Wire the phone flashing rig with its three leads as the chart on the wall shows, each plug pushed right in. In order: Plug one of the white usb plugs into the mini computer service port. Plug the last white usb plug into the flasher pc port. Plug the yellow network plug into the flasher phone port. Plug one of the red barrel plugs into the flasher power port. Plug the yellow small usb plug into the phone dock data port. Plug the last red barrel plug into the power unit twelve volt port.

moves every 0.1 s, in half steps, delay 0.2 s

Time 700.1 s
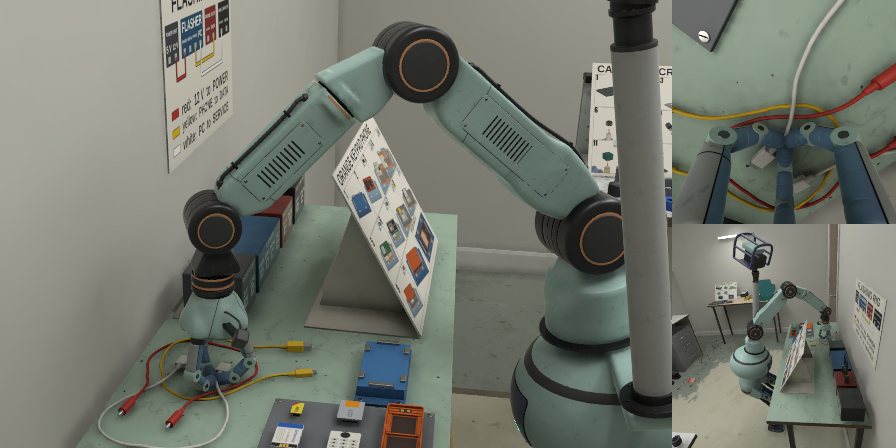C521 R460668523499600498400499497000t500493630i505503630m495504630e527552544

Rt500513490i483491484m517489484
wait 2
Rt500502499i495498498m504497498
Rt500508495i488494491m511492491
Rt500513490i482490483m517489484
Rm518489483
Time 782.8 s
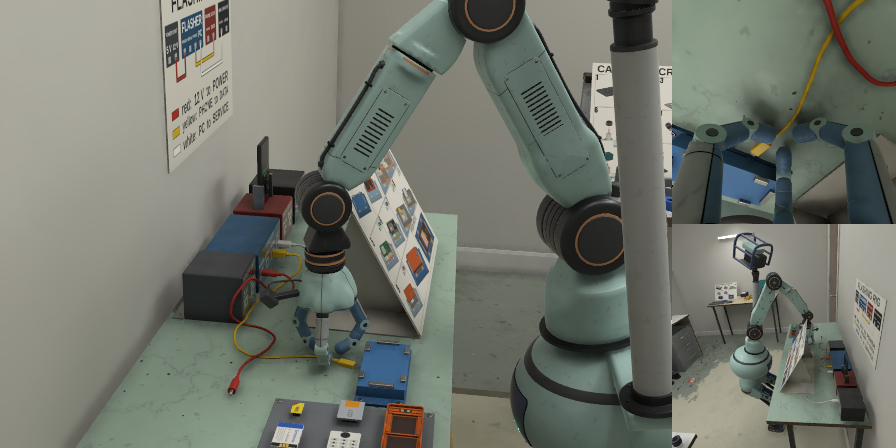C521 R501665542506600500514499599021t500482632i516509633m484509633e549533554

hold
hold
Rt500504501i497499501m504498500
hold
Ri497498501m504498500
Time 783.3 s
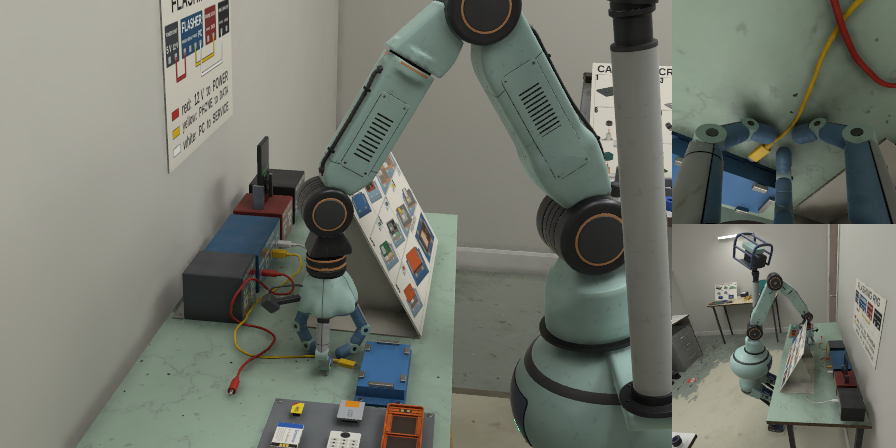C521 R501667542505600500514500599020t500482632i516509631m484509632e548534553

Rt500503501i497498501m504498500
Rt500503501i497498501m504498500
Rt500503501i497498501m504498500
Rt500504501i497498501m504498500
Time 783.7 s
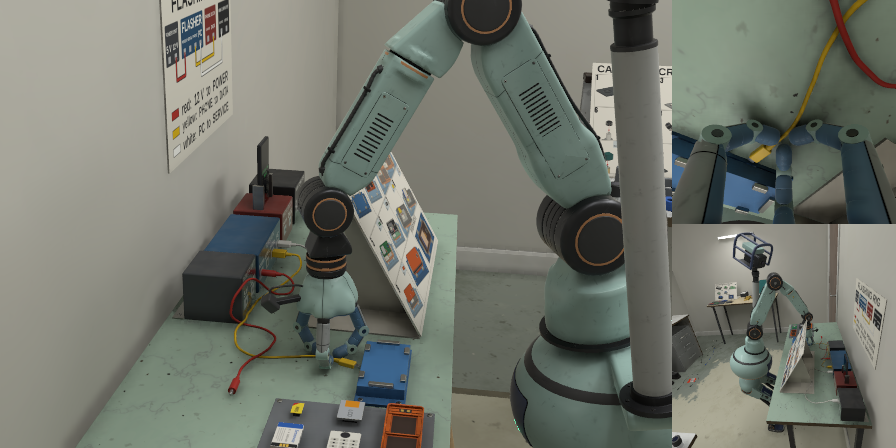C521 R502667542505600500514500599011t500487632i512507631m489506632e548534553

Rt500504501i497498501m504498501
Rt500504500i496498500m504497500
Rt500502500i496498500m505497500
Rt500500499i499500500
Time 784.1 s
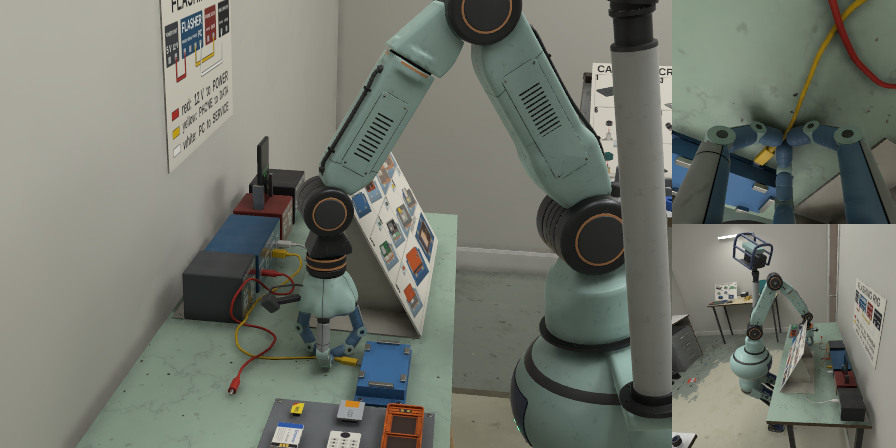C521 R501667542505600500514500599004t500490633i510506632m492505633e548534553

Rt500504497i495497496m505496495
Rt500511492i487493489m513492488
Rt500516488i481489483m519489481
Rt500517487i480489481m521487479
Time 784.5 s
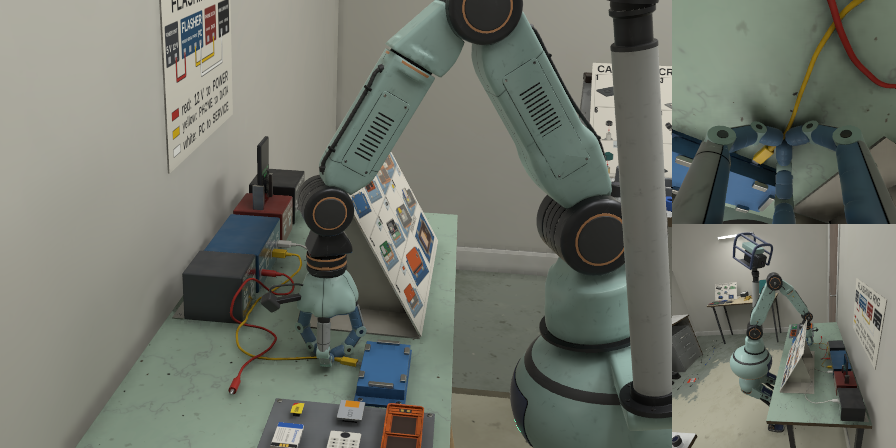C521 R502667542505600500514499599003t500490633i509505633m493504633e548534553

Ri481489482
Rt500516488
Rm520487480
hold
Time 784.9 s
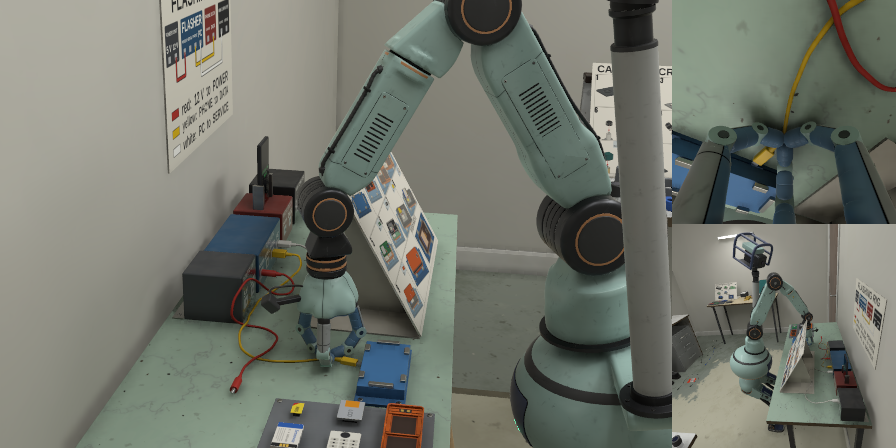C521 R502667542505600500514500599001t500492632i508504631m494505632e548534553

hold
hold
hold
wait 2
R500500500
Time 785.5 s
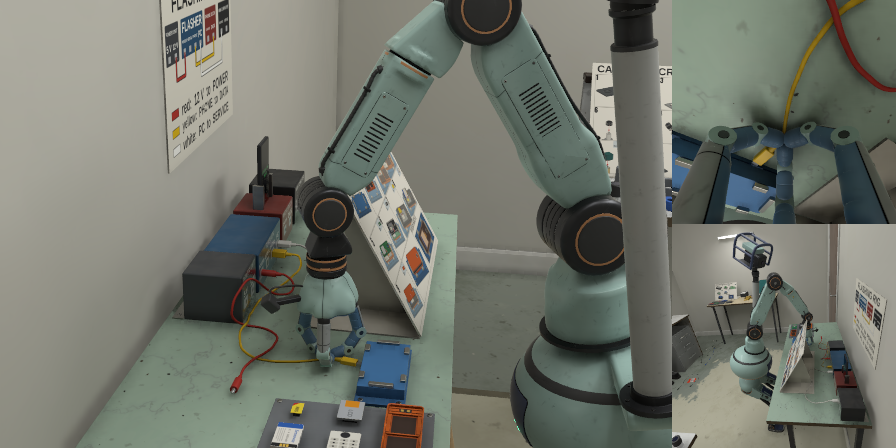C521 R502667542505600500514500599000t500492632i508504631m494505632e548534553

R500496500
R500486500
R500474500t500513491i485491487m517489485
R500468500t500509494i490494492m512492490
